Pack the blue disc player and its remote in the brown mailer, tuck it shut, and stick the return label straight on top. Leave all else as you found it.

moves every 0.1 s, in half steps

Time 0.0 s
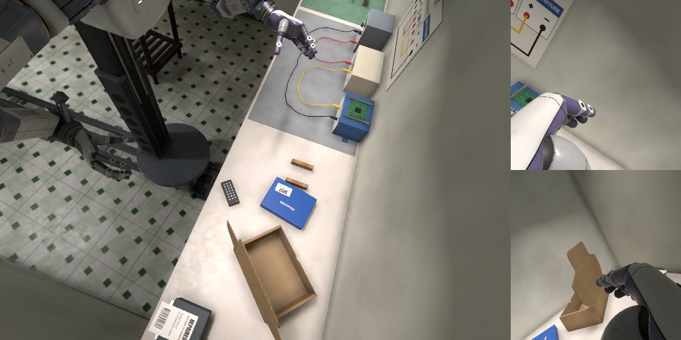C564 R429664338594532509518474405096t515488623i521606624m504606625r487607622l472604602e380594311 L545633417516529406402496482096t515512623i521394624m504394625r487393622l472396602e479666518

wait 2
R500500500500498500500
R500500503501496502500
R498500504501494504500
R496500505501492504500
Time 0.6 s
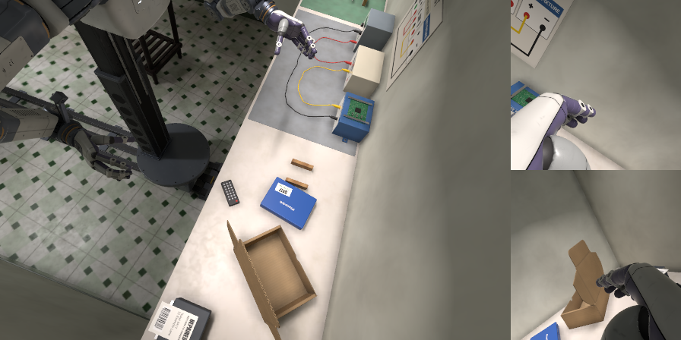C564 R429664338594533511520474406096t515488623i521606624m504606625r487607622l472604602e382593311 L545633417516529406402496482096t515512623i521394624m504394625r487393622l472396602e479666518

R495500506501488504500
R491502509502484506500
R489502508501482509500
R484504509503480510500
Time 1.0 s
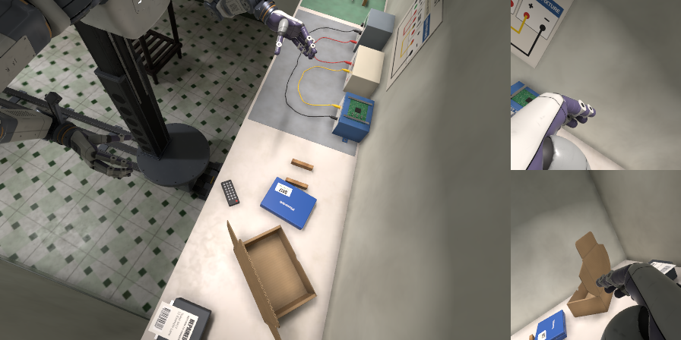C564 R428665340591536519529476407096t515488623i521606624m504606625r487607622l472604602e386590309 L545633417516529406402496482096t515512623i521394624m504394625r487393622l472396602e479666518

R480504507502476513500
R474504504502474516500e553482492
R467504499500470517500
R459506495501468519500
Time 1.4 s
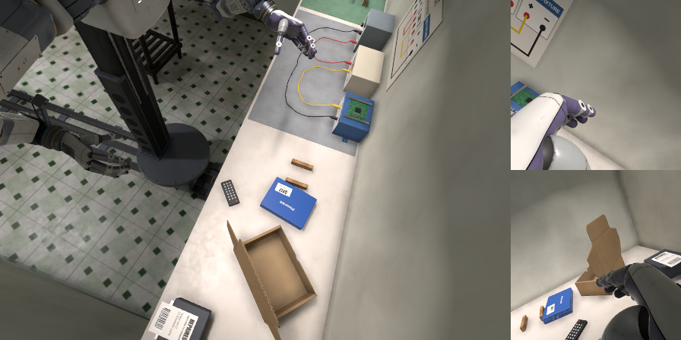C564 R423666341583544533545480413096t515488623i521606624m504606625r487607622l472604602e395586308 L545633417516529406402496482096t515512623i521394624m504394625r487393622l472396602e479666518

R453504489501464522500
R447500484500460524500e570486499
R443496479501458526500e582494501
R443492475504456529500e584498504
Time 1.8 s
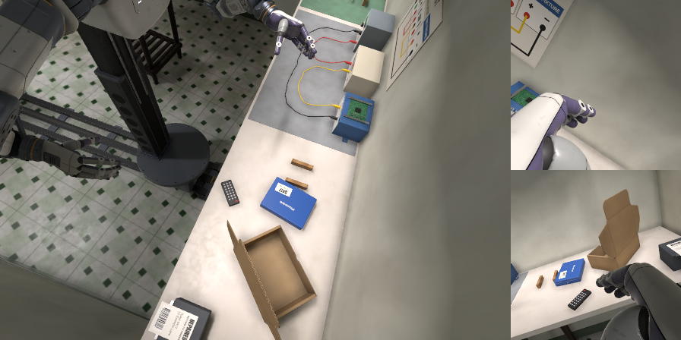C564 R412666340565555552568489428096t515488623i521606624m504606625r487607622l472604602e409583308 L545633417516529406402496482096t515512623i521394624m504394625r487393622l472396602e479666518

R445486471507454534500e587500509
R446478465508450536500e591502514
R449472460511448539500e597512519
R456464455513446542500e602520525
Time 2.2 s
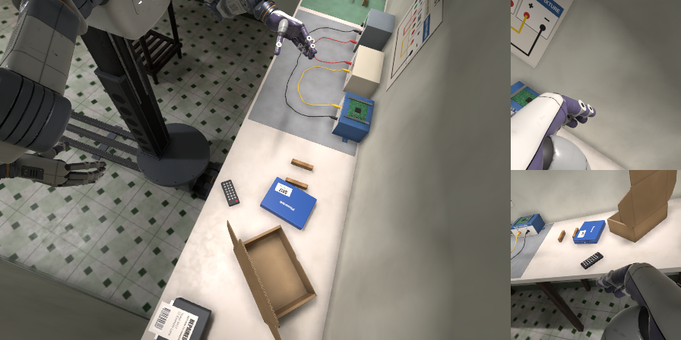C564 R400664334531564571588510453096t515488623i521606624m504606625r487607622l472604602e427584310 L545633417516529406402496482096t515512623i521394624m504394625r487393622l472396602e479666518

R464458450515444548500e605528533
R475452444517444552500e602532540
R490446438518442556500e603540547
R506442437519442560500e600552557
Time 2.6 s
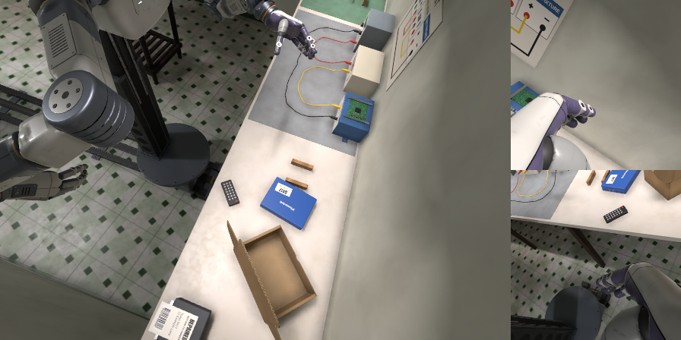C564 R391653322474555579588547495096t515488623i521606624m504606625r487607622l472604602e447590318 L545633417516529406402496482096t515512623i521394624m504394625r487393622l472396602e479666518

R525442435517442564500e597564566
R545444436516440567500e590568574
R569448438516438570500e585572584
R592452444512438572500e578576595
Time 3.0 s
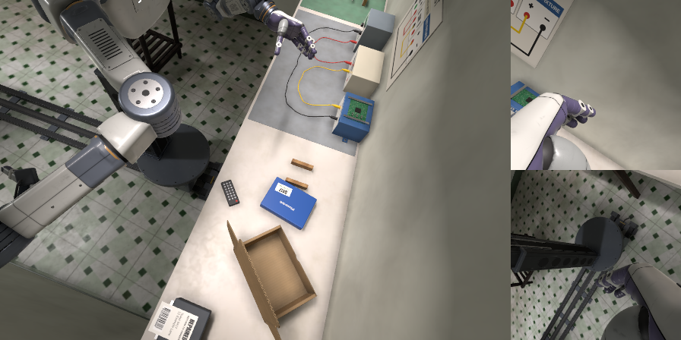C564 R397641309426524563552579532096t515488623i521606624m504606625r487607622l472604602e465603333 L545633417516529406402496482096t515512623i521394624m504394625r487393622l472396602e479666518

R617460453509436575500e567582604
R639474467505434575500
R659494485500430576500
R671522498494420581500
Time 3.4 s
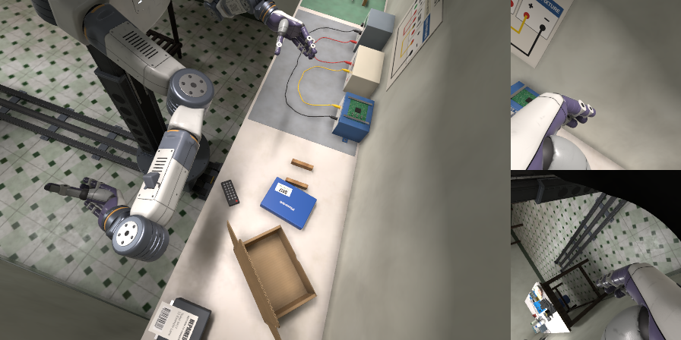C564 R419633301406484529498590544096t515488623i521606624m504606625r487607622l472604602e476619355 L545633417516529406402496482096t515512623i521394624m504394625r487393622l472396602e479666518

R651552495489412584500
R605568472488408583500e468616589
R559568441497406581500e443614558
R540562422508410580500e429606541
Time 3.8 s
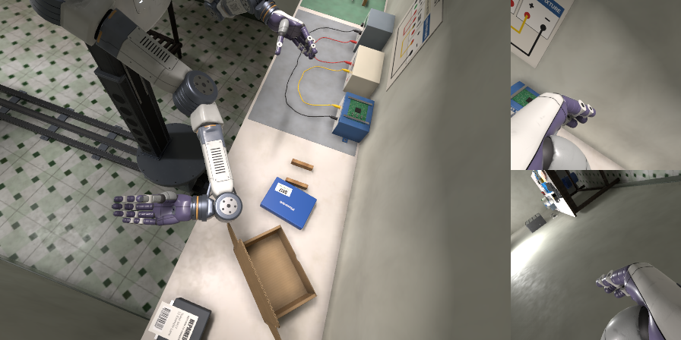C564 R447642294433430475426567510096t515488623i521606624m504606625r487607622l472604602e472641373 L545633417516529406402495482096t515512623i521394624m504394625r487393622l472396602e479666518

R552568421519412585500e414602537
R570576430527414589500e407596532
R587572436531422598500e397588522
R598550435527434613500e385578501
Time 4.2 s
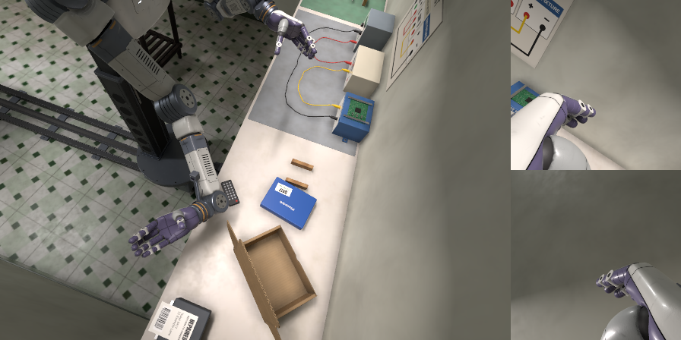C564 R464656280507418444408516465096t515488623i521606624m504606625r487607622l472604602e454660379 L545633417516529406402495482096t515512623i521394624m504394625r487393622l472396602e479666518

R605526437514448626500e378564477
R609518454499460629500e379550461
R611536480487468633500e378538457
R603570507479474636500e376528458
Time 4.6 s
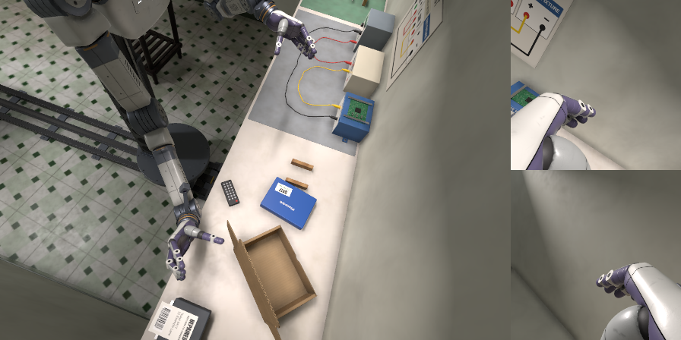C564 R489664272579458455439448440096t515488623i521606624m504606625r487607622l472604602e432670372 L545633417516529406402496482096t515512623i521394624m504394625r487393622l472396602e479666518

R585606530472478633500e378516460
R565630542470478627500e386506458
R552632542474480615500e405496457
R555602525485484589500e441488451
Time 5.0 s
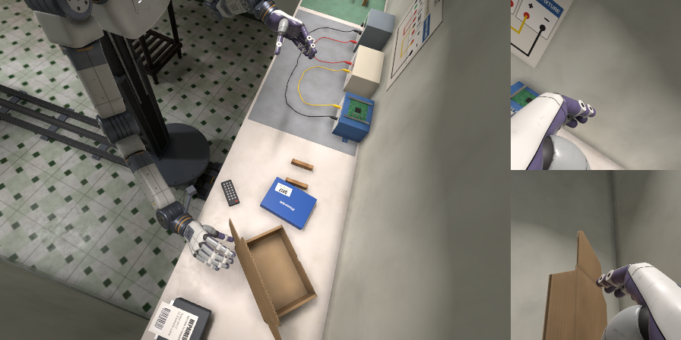C564 R504691281591528470510414449096t515488623i521606624m504606625r487607622l472604602e411672365 L545633417516529406402496482096t515512623i521394624m504394625r487393622l472396602e479666518

R568556506501492560500e480482448
R582514491518500539500e510478449
R586492490527506525500e526476454
R583484492531508519500
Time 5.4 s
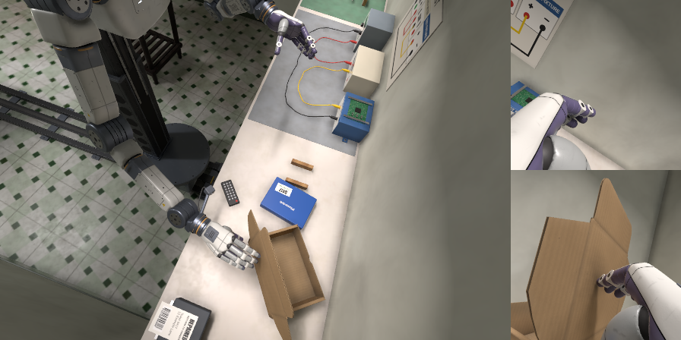C564 R518699282579557476536426443096t515488623i521606624m504606625r487607622l472604602e411668356 L545633417516529406402496482096t515512623i521394624m504394625r487393622l472396602e479666518

R575484498531508519500
R566484502531508519500
R557490511530506521500
R550494516528506522500
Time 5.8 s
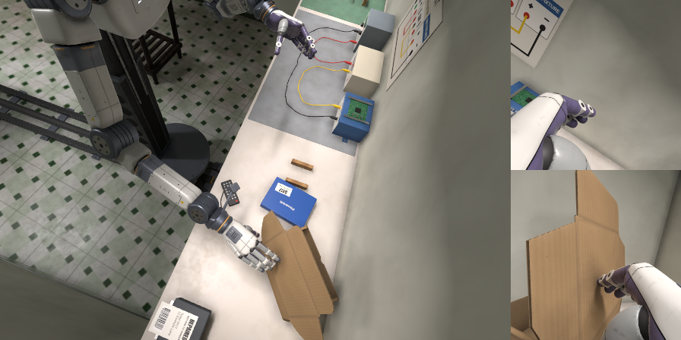C564 R531697283569571486541445427096t515488623i520606624m504606625r487607622l472604602e418663348 L545633417516529406402496482096t515512623i521394624m504394625r487393622l472396602e479666518

R542498517526506523500
R533498518524506523500i501499500
R523498518522504524500
R517500520519504523500i501500500
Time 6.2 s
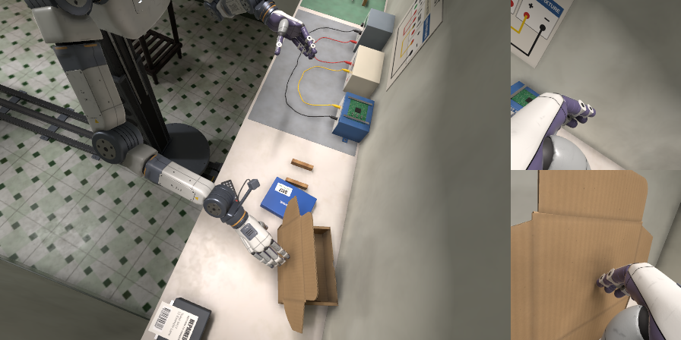C564 R537698286559581495545462419096t515488623i521605624m504606625r487607622l472604602e423658343 L545633417516529406402495482096t515512623i521394624m504394625r487393622l472396602e479666518

R511502519516504523500e520476476
R507502520516504523500e517474476
R503502518515504521500e514474475
R498502518515504521500e513478481
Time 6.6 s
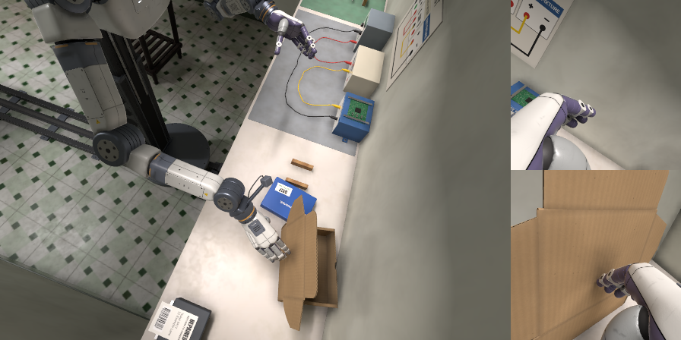C564 R538698291544590504546481414096t515488623i521606624m504606625r487607622l472604602e427654339 L545633417516529406402496482096t515512623i521394624m504394625r487393622l472396602e479666518

R494502516512504521500e512480482
R495500513510504517500e511482485
R493500510507502517500e510484486
R491500509508502514500e506486488
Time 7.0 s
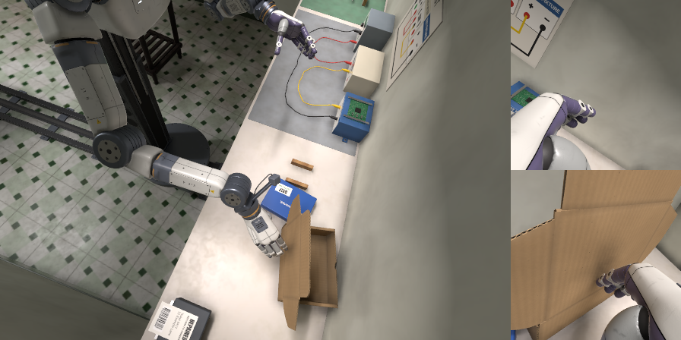C564 R536699294533594509545492411096t515488623i522606624m504606625r487607622l472604602e429650336 L545633417516529406402496482096t515512623i521394624m504394625r487393622l472396602e479666518

R491500509507502513500i499500500e506488491
R493500507504502509500e505490494
R495500506503502508500e504492495
R495500503502502506500
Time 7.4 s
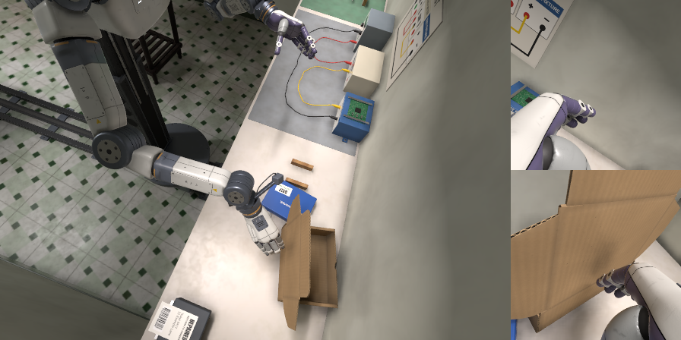C564 R534699296526596512544499410096t515488623i521606624m504606625r487607622l472604602e430648334 L545633417516529406402496482096t515512623i521394624m504394625r487393622l472396602e479666518

hold
R498500501501500502500
hold
hold
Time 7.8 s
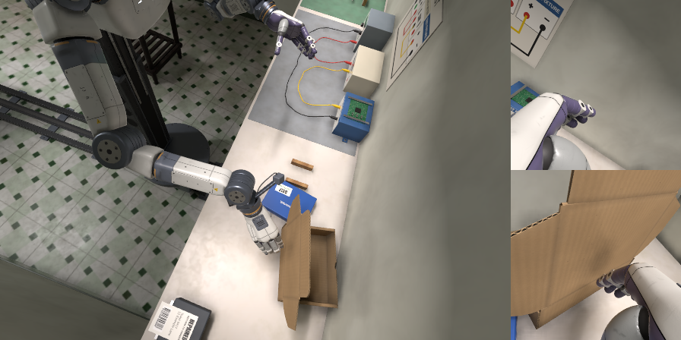C564 R534699296525596512544500410096t515488623i521606624m504606625r487607622l472604602e430648334 L545633417516529406402496482096t515512623i521394624m504394625r487393622l472396602e479666518

hold
R498484514500502500500t500511501i500484501m500488500r500488500l500491505
R495466531500506500500
R494442553500508500500t500514501i500488500m500488500r500489500l501491504
R493430566500512500500t500512500i500489500m500488500r500488500l501490503
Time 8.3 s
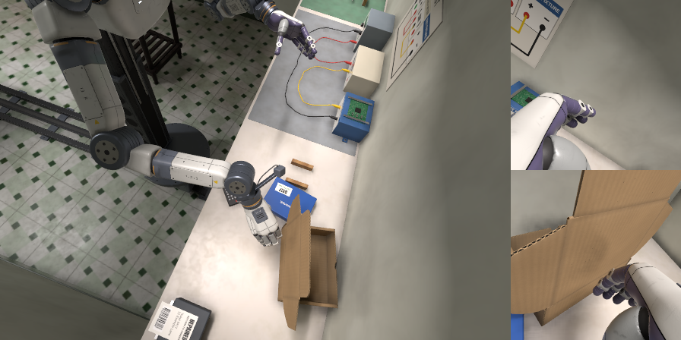C564 R533693301525596511541500409077t515500624i521590625m504594625r488595622l472595607e428649334 L545633417516529406402496482096t515512623i521394624m504394625r487393622l472396602e479666518

R498418573500512500500t500512500i500488500m500488500r500488500l500492502
R505416573500514500500t500511500i500488500m500488500r500488500l500484501
R516410567501514502500t500511500i500489500m500488500r500488500l500486500e539490506
R529408561501516502500t500510500i500495500m500489500r500489500l500490500
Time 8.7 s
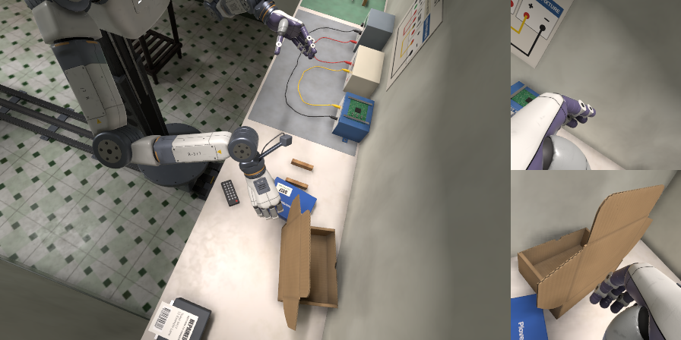C564 R533679313527596509534499406051t515513625i521577625m504581625r488581622l472580609e431649335 L545633417516529406402496482096t515512623i521394624m504394625r487393622l472396602e479666518

R542408551501516502500t500508500i500496500m500495500r500495500
R551408544501518502500t500502500m500497500r500497500
R557410535500518500500t500499500i500499500m500499500
R562410532500516500500t500505499i500496499m500497499
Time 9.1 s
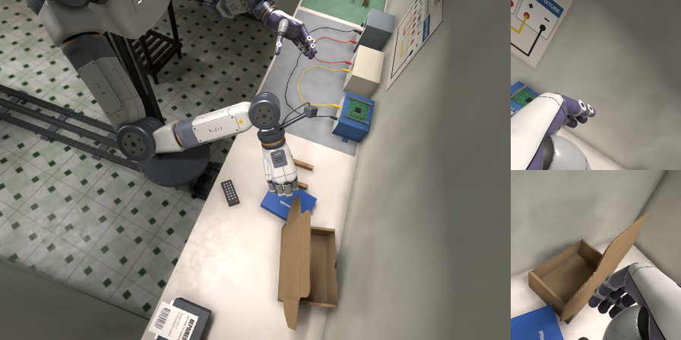C564 R542659323527596506521500402037t515520625i521572625m504572625r488573622l472574609e447644340 L545633417516529406402496482096t515512623i521394624m504394625r487393622l472396602e479666518

R571416523500516500500t500501500i500499500m500499500
R580420512500516500500t500506499i500497500m500498500
R585432498500516500500t500499500i500502500m500501500
R589438488500514500500
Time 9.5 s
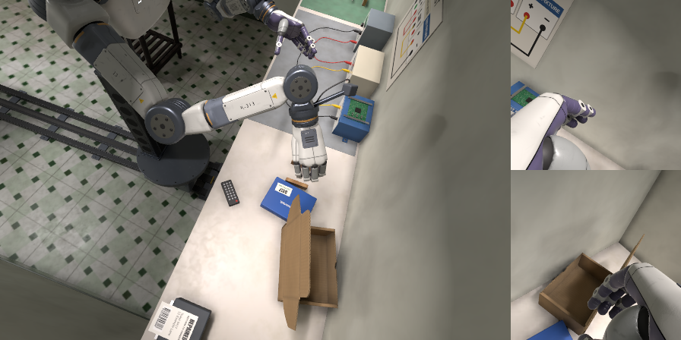C564 R557643326527596503510500401031t515524624i521569625m504570625r488572622l472574609e465631347 L545633417516529406402496482096t515512623i521394624m504394625r487393622l472396602e479666518

R586448483500512500500m500501500
R574458484500510500500
R556470485499508498500
R535480490499506498500
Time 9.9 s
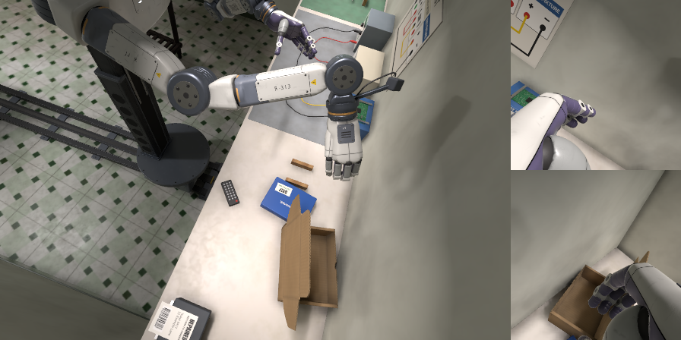C564 R572634323527596502503501400034t515522624i521571625m504572625r488572622l472574609e479613356 L545633417516529406402495482096t515512623i521394624m504394625r487393622l472396602e479666518

R517492493
hold
hold
R500500500
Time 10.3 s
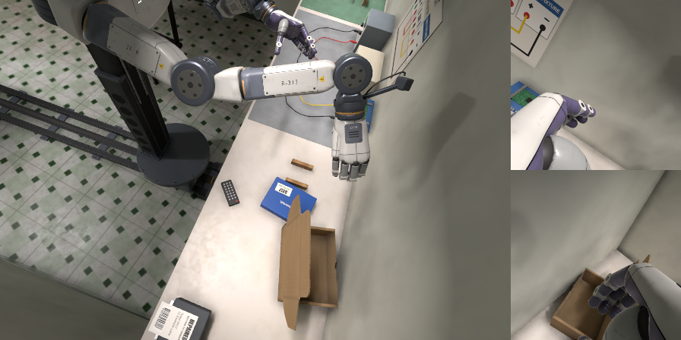C564 R574633322528596501501500400034t515522624i521571625m504572625r488572622l472574609e481610357 L545633417516529406402496482096t515512623i521394624m504394625r487393622l472396602e479666518

hold
B505500497
B517500488
B532500476
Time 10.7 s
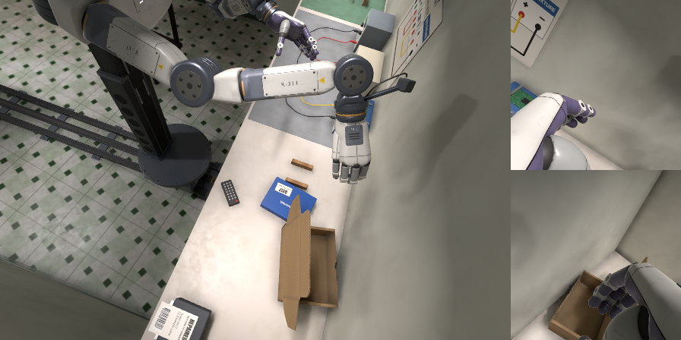C564 R574632320528596500500500400034t515522624i521571625m504572625r488572622l472574609e482610355 L546632415515529405402496483096t515512623i521394624m504394625r487393622l472396602e483666516

B543501469
B543502469
B532502477
B515501489
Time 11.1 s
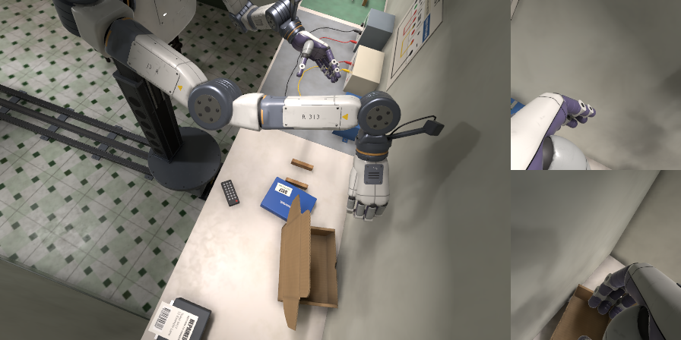C564 R582636298527596499491501400034t515522624i521571625m504572625r488572622l472574609e489610344 L562634396506530405400495492096t515512623i521394624m504394625r487393622l472396602e503666504

hold
hold
hold
hold
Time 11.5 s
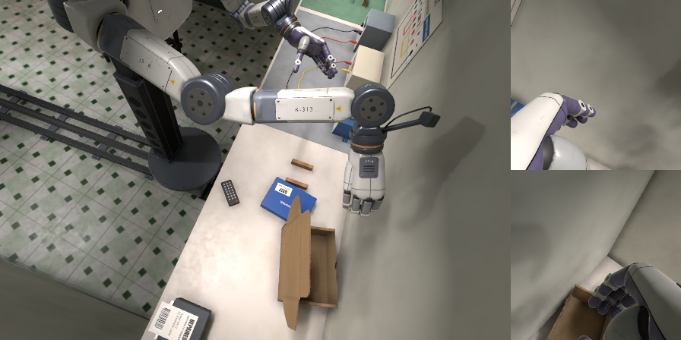C564 R578632301528596498491500400034t515522624i521571625m504572625r488572622l472574609e489610344 L558632398507529405400496492096t515512623i521394624m504394625r487393622l472396602e504666504

hold
hold
hold
hold
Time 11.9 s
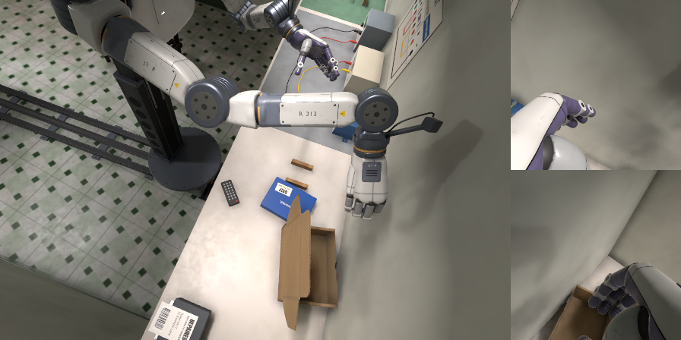C564 R579633300528596498491500400034t515522624i521571625m504572625r488572622l472574609e489610344 L560633397507529405400495492096t515512623i521394624m504394625r487393622l472396602e504666504

hold
hold
hold
R502506499 L502506499
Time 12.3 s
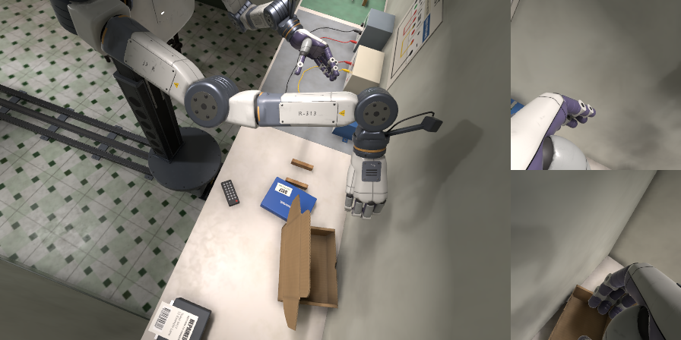C564 R580633300528596498491500400034t515522624i521571625m504572625r488572622l472574609e489610344 L560633397507529405400495492096t515512623i521394624m504394625r487393622l472396602e504666504

R498512501e500512500 L498512501e500512500
R498522501e500524500 L498522501e502524499
R500534500e500536500 L500532500e502536499
R502542499e500540500 L502540499e500540500
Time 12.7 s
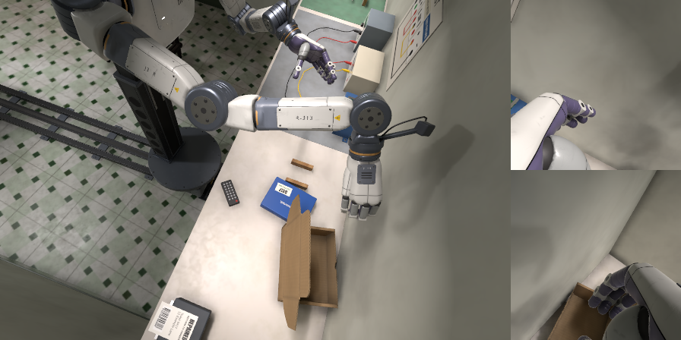C564 R579638300528596498491500400034t515522624i521571625m504572625r488572622l472574609e489614344 L560638397507529405400496492096t515512623i521394624m504394625r487393622l472396602e504670504

R502552499e500548500 L502552499e495546503
R500556500e498552501 L500558500e492548503
R498550501e500548500 L498550501e496546501
R498544501e500544500 L498544501e500544500
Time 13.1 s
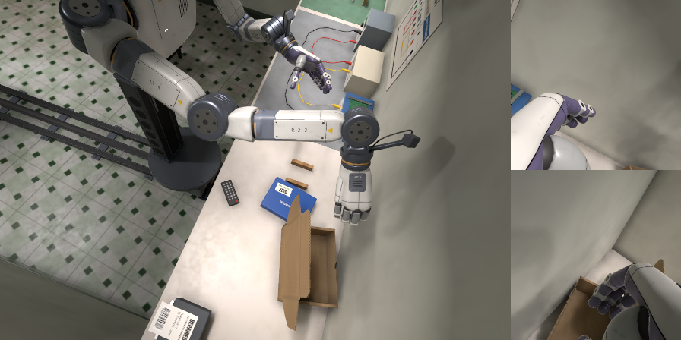C564 R579649300528596498491500400034t515522624i521571625m504572625r488572622l472574609e489623344 L560648397507529405400496492096t515512623i521394624m504394625r487393622l472396602e503679504

R500542500e500544500 L500542500e502544499
R502546499e500544500 L502546499e500546500
R502544499e500544500 L502544499e502544499
R500544500e500546500 L500544500e500546500
